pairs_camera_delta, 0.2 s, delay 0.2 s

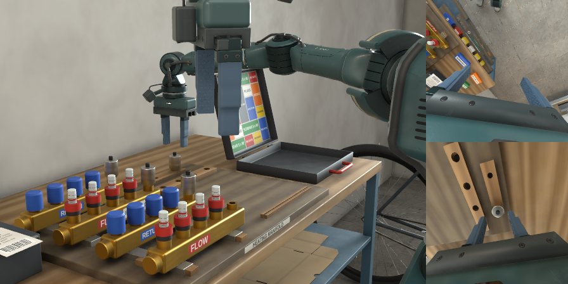R -103 -2 1573, 0 97 22, -83 -12 54, 48. L 3 -33 636, 0 97 24, 20 23 -95, 110. Base. Camera 480, 0 -97 -24

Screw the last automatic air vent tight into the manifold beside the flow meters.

R: position x=-1 y=+2 z=+1 rotation rx=+0.5 ry=-0.2 rz=-0.2 | L: position x=+0 y=+0 z=+0 | base forward=+0 left=+0 turn_left=+0.0
